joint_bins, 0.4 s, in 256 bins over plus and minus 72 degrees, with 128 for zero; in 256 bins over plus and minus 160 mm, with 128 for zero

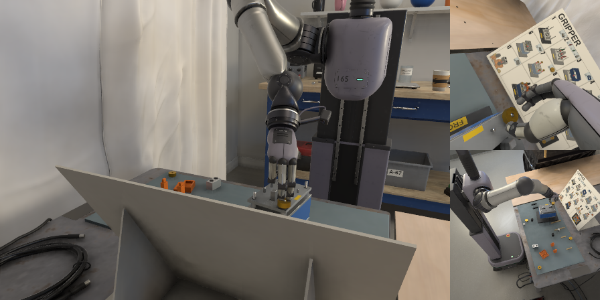R joints 120 21 33 100 61 25 -94, 556 -49 889, 0 -1 -100, 96 28 0, 28, tips 13 19 105, 20 60 106, 5 60 105, -8 34 56. Torso joints 776. Base. Camera 1099 101 1146, -85 -43 -31, -45 89 0

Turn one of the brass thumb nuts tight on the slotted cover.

137 97 88 116 143 62 108 89 128 128 128 128 128 128 128 128 128 128 128 128 128 128 128 128
